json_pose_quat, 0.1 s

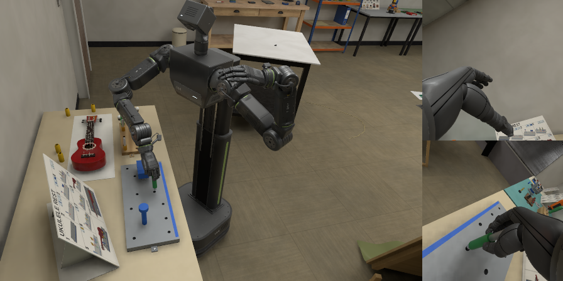R 459 163 940, 0 0 -100, 27 96 0, 12, tips 13 27 105, 20 52 105, 6 51 106, -9 36 47, -18 35 43. L 312 383 1432, 56 -64 -53, -66 4 -75, 81, tips 13 10 103, 18 -89 104, 3 -90 105, -11 -90 102, -24 -88 86. Base. Camera 1039 948 1844, -62 -52 -58, -69 72 9
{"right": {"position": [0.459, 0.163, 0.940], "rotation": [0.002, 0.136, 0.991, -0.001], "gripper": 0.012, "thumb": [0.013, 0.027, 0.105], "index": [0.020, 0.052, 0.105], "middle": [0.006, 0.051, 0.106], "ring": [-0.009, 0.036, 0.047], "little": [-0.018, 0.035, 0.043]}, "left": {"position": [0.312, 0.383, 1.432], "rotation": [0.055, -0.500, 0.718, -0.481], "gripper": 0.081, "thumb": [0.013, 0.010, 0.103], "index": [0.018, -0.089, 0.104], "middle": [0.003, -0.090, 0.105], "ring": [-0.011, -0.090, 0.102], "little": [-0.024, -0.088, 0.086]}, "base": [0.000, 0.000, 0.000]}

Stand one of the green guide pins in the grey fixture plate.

{"right": {"position": [0.458, 0.163, 0.939], "gripper": 0.000, "thumb": [0.013, 0.048, 0.097], "index": [0.018, 0.042, 0.101], "middle": [0.005, 0.040, 0.100], "ring": [-0.009, 0.036, 0.046], "little": [-0.018, 0.034, 0.044]}}
